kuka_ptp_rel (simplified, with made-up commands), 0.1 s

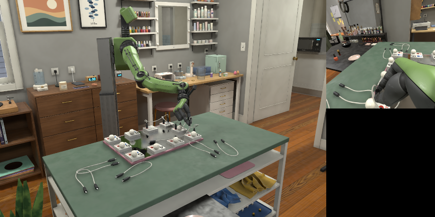R joints 18 57 52 -75 137, 377 -795 945, 36 -54 -76, -81 -58 2, 1, tips 13 34 125, 16 56 127, 6 45 65, -10 42 59. Torso joints 741. Base. Camera 121 -2065 1415, 9 95 -29, 99 -10 -2

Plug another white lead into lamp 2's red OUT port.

PTP_REL {A1 1.27, A2 -0.83, A3 -2.53, A4 1.72, A5 -0.59}
GRIP(0.0)
